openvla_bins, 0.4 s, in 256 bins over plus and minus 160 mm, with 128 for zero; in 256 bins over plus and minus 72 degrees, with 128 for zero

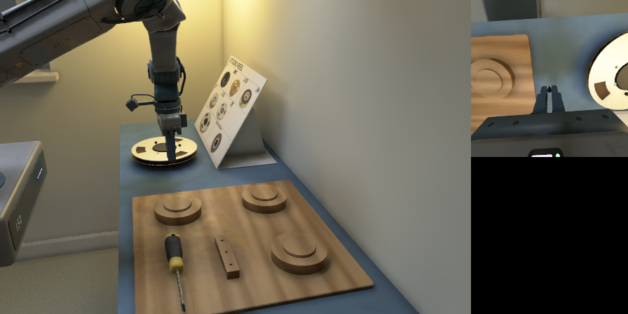R -170 -6 1081, 1 92 39, -28 -38 88, 8. Base. Camera 1320, 0 -92 -40

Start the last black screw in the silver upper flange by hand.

98 101 190 127 54 96 0 128 128 128
